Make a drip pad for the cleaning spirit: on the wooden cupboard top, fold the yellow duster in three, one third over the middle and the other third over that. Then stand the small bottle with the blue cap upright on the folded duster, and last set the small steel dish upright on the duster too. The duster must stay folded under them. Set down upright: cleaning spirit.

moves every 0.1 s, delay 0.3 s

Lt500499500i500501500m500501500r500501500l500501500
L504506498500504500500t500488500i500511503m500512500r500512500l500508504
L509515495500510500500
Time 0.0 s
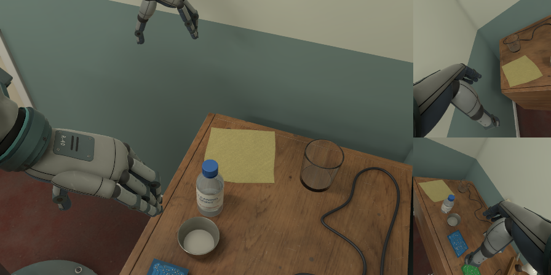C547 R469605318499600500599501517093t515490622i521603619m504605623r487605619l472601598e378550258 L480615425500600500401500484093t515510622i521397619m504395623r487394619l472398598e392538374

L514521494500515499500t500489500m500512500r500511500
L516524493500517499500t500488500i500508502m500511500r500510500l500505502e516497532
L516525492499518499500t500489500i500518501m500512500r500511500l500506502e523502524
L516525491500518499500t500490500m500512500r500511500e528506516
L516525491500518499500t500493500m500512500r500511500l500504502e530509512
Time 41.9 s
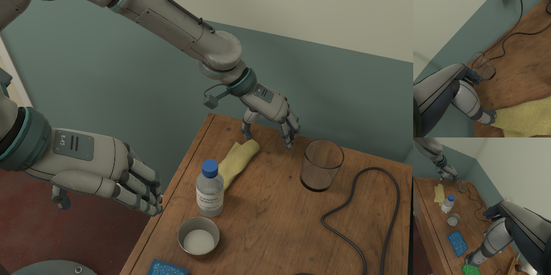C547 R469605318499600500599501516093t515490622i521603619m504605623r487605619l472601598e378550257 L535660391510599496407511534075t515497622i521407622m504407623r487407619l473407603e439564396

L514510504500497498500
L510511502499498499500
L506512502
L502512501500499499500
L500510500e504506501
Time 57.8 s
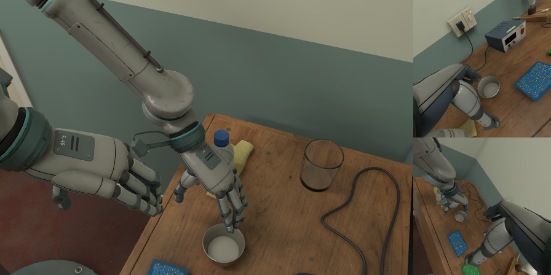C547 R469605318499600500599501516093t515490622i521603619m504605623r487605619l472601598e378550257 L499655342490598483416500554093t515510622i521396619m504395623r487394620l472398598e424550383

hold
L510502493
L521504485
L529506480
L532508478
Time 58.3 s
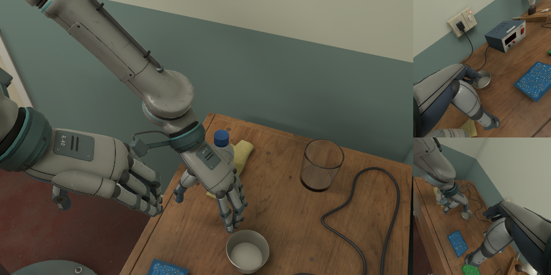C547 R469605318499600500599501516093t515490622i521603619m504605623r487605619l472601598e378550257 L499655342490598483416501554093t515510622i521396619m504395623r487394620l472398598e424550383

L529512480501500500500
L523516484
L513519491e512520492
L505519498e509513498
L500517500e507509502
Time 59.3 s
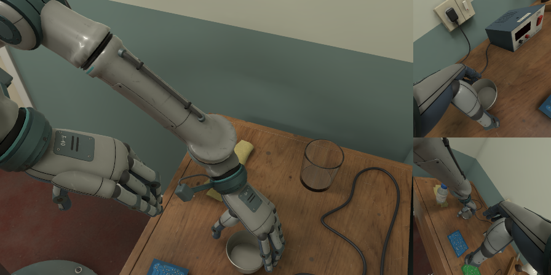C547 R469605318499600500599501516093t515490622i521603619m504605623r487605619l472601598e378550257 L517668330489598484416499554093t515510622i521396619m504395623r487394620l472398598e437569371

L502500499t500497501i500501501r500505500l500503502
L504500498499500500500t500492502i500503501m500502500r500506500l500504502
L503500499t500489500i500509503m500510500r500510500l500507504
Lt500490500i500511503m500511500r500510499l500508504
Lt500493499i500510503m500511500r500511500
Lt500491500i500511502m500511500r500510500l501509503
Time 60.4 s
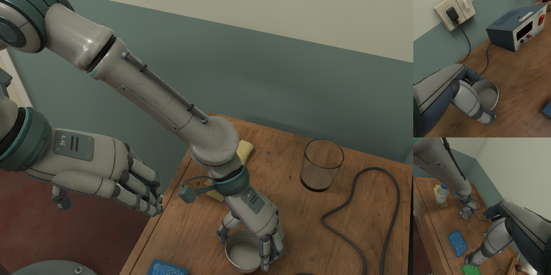C547 R469605318499600500599501516093t515490622i521603619m504605623r487605619l472601598e378550257 L518669329489598483416500554073t515498622i522409622m504410623r487412620l472411604e438571372

Lt501484499i500514502m500508500r500504500l500504501
hold
L500498500
L500487500t501482499i499511501m500504500
L500474500
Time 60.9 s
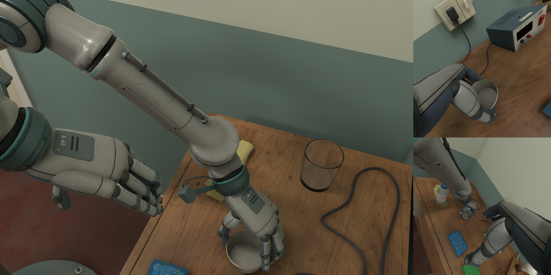C547 R469605318499600500599501516093t515490622i521603619m504605623r487605619l472601598e378550258 L518669329489598483416500554072t515495622i521408622m504409623r487412620l472412605e438571372

L500465500
L500462500
L500459500
L500459500e484485494
L500460500
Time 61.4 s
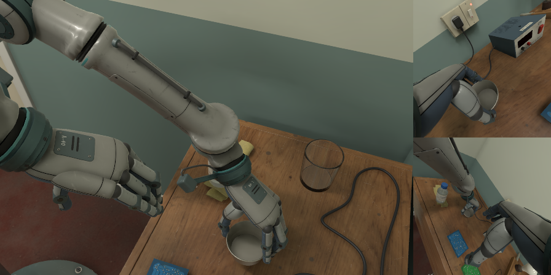C547 R469605318499600500599501516093t515490622i521603619m504605623r487605619l472601598e378550257 L518659330489598483416500554071t515496622i521410623m504410623r487415620l472415605e434566371

L500461500
L500461504e490486509
L500464511
L500476528
L500489543
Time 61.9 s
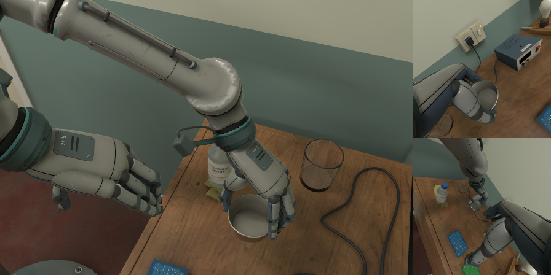C547 R469605318499600500599501516093t515490622i521603619m504605623r487605619l472601598e379550257 L518637330489598483416500554071t515496622i521410623m504410623r487415620l472415605e426558369

L500496552
L500499554
L500501552e501495526
L500501553e501497525
L500500553e501498527
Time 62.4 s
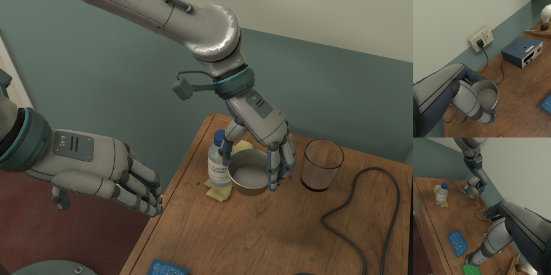C547 R469605318499600500599501516093t515490622i521603619m504605623r487605619l472601598e378550257 L518626344490598483416500554071t515496622i521410623m504410623r487415620l472415605e424550381

L500501552e502499527
L500501552e502501527
L500503549e503503525
L500512538e505506519
L500522523
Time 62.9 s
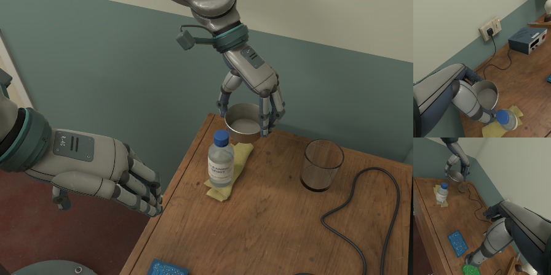C547 R469605318499600500599501516093t515490622i521603619m504605623r487605619l472601598e378551257 L518626373489598483416500554071t515496622i521410623m504410623r487415620l472415605e424549396

L500530510
L500532502
L500533499t500482499i500510501
L500533499
L500533500
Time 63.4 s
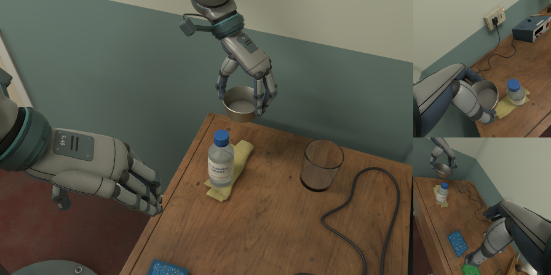C547 R469605318499600500599501516093t515490622i521603619m504605623r487605619l472601598e378551257 L517635393489598483416500554071t515496622i521410623m504410623r487415620l472415605e427552406

L500533500e512513503
L499533500
L499531499
L500524500
L500515501
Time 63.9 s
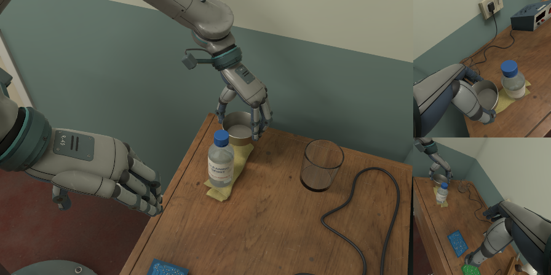C547 R469605318499600500599501516093t515490622i521603619m504605623r487605619l472601598e378550258 L517653393489598483416500554071t514496622i522410623m504410623r487415620l472415605e433559409

L500507500
hold
hold
hold
hold
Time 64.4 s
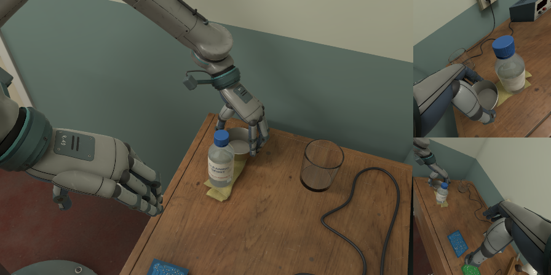C547 R469605318499600500599501516093t515490622i521603619m504605623r487605619l472601598e378550257 L517664393489598483416500554071t514496622i522410623m504410623r487415620l472415605e437564411

L500501499
L499503497
L499505497
L500505498t502482499r500502500
L500505499
L500505500
L500506500
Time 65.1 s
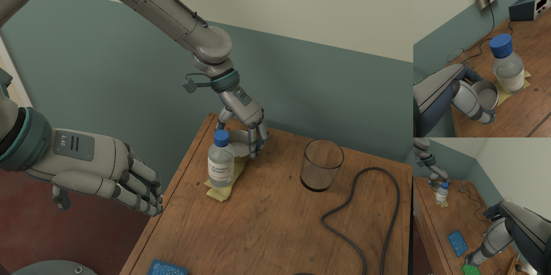C547 R469605318499600500599501516093t515490622i521603619m504605623r487605619l472601598e378550257 L517666392489598483416500554071t514496622i522410623m504410623r487415620l472415605e437565411

L500506500
L500499500
hold
hold
hold
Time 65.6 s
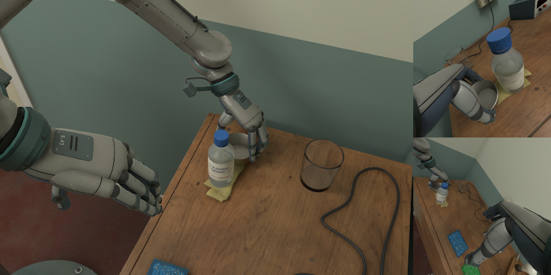C547 R468605318499600500599501516093t515490622i521603619m504605623r487605619l472601598e378550257 L517668392490598483416501554071t515496622i522410623m504410623r487416620l472415605e438566412

hold
hold
Lt500490500i499505501m500502500r500501500
Lt500499500i500501500m500501500r500501500
L499500500t500502500i500498500m500498500r500498500l500498499
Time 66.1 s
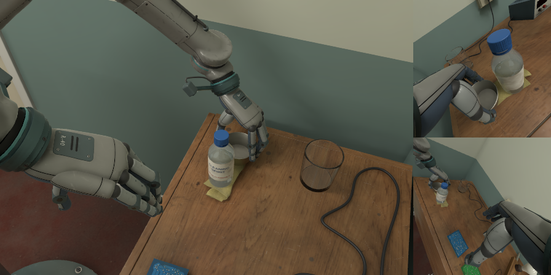C547 R469605318499600500599501516093t515490622i521603619m504605623r487605619l472601598e378550257 L517667392490598483416500554071t515496622i522410623m504410623r487416620l472415605e438566412

Lt500504500i500496499m500496500r500495500l500496499
Lt500509499i500492498m500490500r500485500l500491497
Lt500510499i500490497m500490500r500488500l500490496
Lt500507499i500494498l500491496
Lt500502500r500495499l500494497
Ll500497499
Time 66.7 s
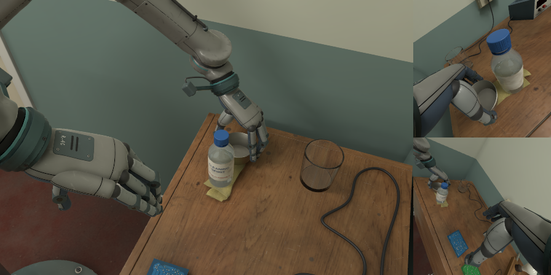C547 R469605318499600500599501516093t515490622i521603619m504605623r487605619l472601598e378550257 L517667392490598483416500554077t515499623i522407622m504408623r487412620l472412605e438566412

hold
L500497500t500499500l500499500
L500493500r501499500
L500486500
L500476500
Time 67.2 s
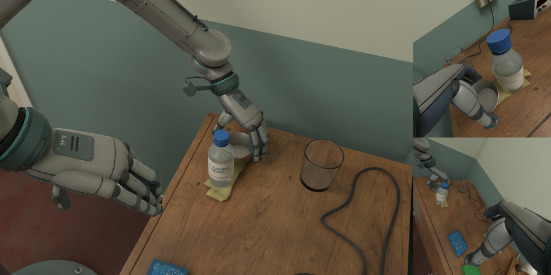C547 R469605318499600500599501516093t515490622i521603619m504605623r487605619l472601598e378550257 L517667392490598483416500554092t515507622i522400620m504399623r487399619l472402600e438566412

L498468502
L494464506
L491460510e480478496
L487457513
L486459514
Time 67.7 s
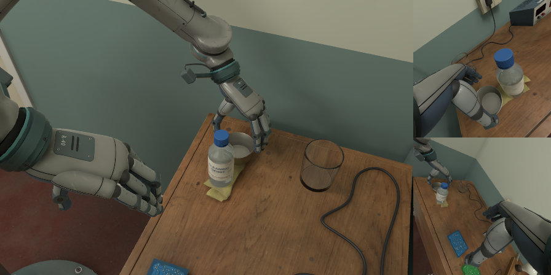C547 R469605318499600500599501516093t515490622i521603619m504605623r487605619l472601598e378550257 L517657392490598483416500554092t515506622i522400620m504399623r488398619l472401600e434560411

L486464513
L489471511
L493481507
L497489504
hold
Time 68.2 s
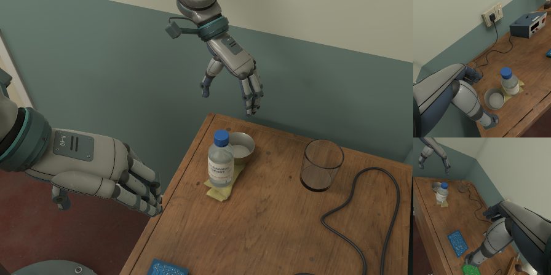C547 R469605318499600500599501516093t515490622i521603619m504605623r487605619l472601598e378551257 L510635399490598483415501553092t515506622i522400620m504399623r488398619l472401600e422549410

hold
hold
hold
hold
hold
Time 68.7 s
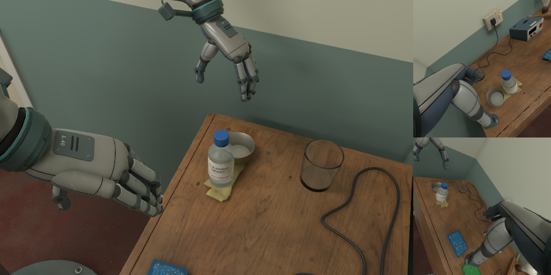C547 R469605318499600500599501516093t515490622i521603619m504605623r487605619l472601598e378551257 L508630401490598483416500554092t515506622i522400620m504399623r488398619l472401600e418546411

hold
hold
hold
hold
hold
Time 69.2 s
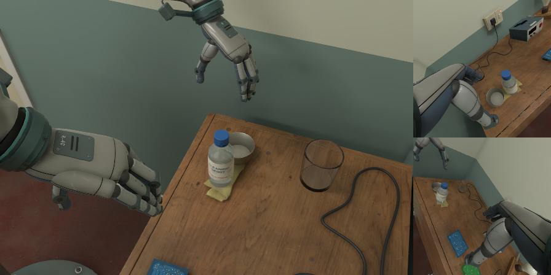C547 R469605318499600500599501516093t515490622i521603619m504605623r487605619l472601598e378551257 L508630401489598483416500554092t515506622i522400620m504399623r488398619l472401600e418546411

hold
hold
hold
hold
hold
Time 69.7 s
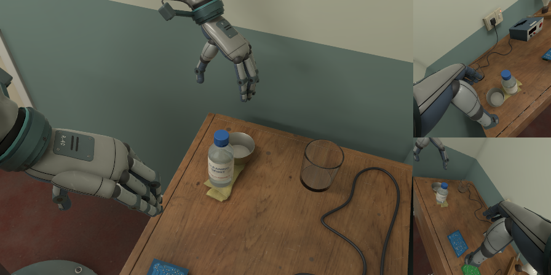C547 R469605318499600500599501516093t515490622i521603619m504605623r487605619l472601598e378551257 L508630401489598483416500554092t515506622i522400620m504399623r488398619l472401600e418546411

done
